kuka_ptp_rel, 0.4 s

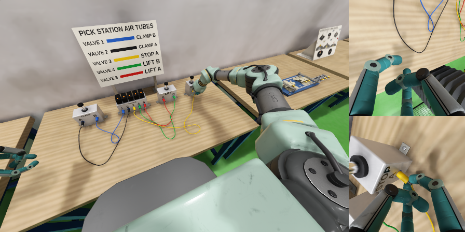R joints 85 46 -113 60 -101 44 8, 680 -442 51, 48 -2 -88, -88 0 -48, 18, tips 0 28 100, 9 8 146, -9 7 146. L joints 99 81 -105 103 -88 74 -71, 443 394 177, 21 -46 -86, 36 -78 50, 28, tips 0 -28 103, 17 -9 146, -16 -9 146. Torso joints 430. Base. Head -23 50. Camera 92 -29 611, 59 -25 -77, -39 -92 0

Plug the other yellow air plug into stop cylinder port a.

R: PTP_REL {A1 0.99, A2 3.05, A3 -1.42, A4 6.06, A5 -3.96, A6 -1.16, A7 5.41}
R: GRIP(12.2)
L: PTP_REL {A1 0.16, A2 0.51, A3 0.07, A4 0.58, A5 -0.18, A6 0.06, A7 0.11}
SET_base({forward 0.3, left -0.1, turn_left 0.04})
